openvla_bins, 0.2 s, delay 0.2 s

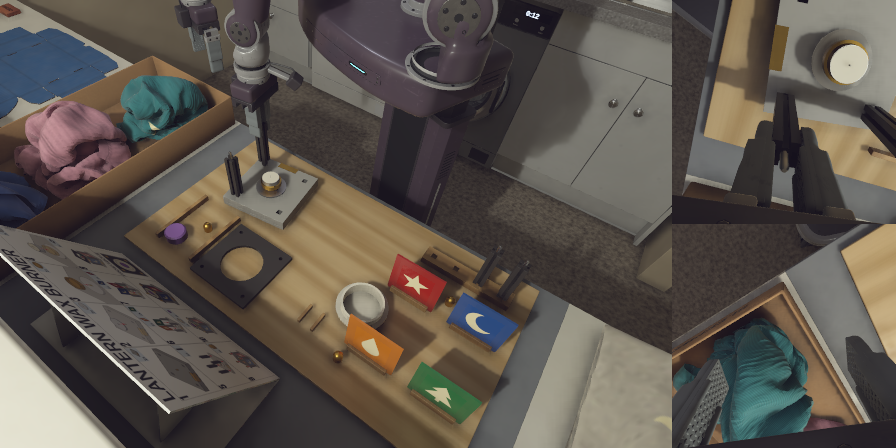R -299 -393 960, -5 63 78, 56 66 -50, 94. L -167 -213 902, -5 63 77, -47 67 -58, 19. Base. Camera 720, 6 -63 -78

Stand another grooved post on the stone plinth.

128 128 128 128 128 128 255 128 130 131 128 128 128 31 128 128 128
